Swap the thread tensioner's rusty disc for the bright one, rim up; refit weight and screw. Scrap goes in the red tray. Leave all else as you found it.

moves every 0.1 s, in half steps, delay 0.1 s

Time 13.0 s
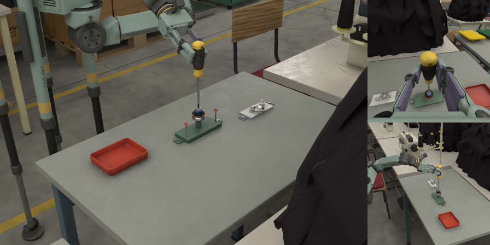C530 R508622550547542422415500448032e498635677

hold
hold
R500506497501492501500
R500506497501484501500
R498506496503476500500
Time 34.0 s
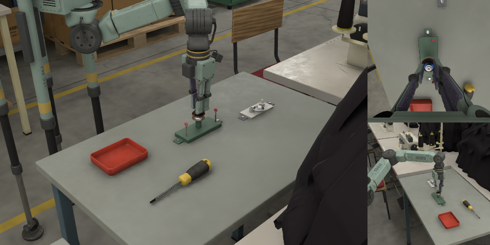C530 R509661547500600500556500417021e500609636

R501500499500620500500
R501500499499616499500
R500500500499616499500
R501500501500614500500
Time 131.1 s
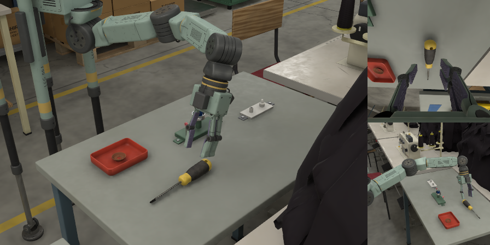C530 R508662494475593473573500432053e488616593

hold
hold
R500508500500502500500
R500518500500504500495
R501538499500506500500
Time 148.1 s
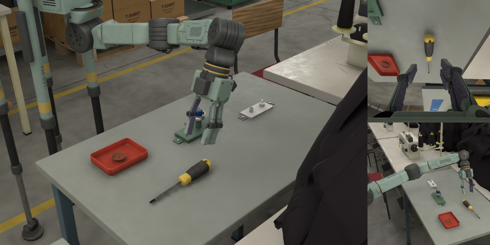C530 R508652494473593474569500428055e485621586

done
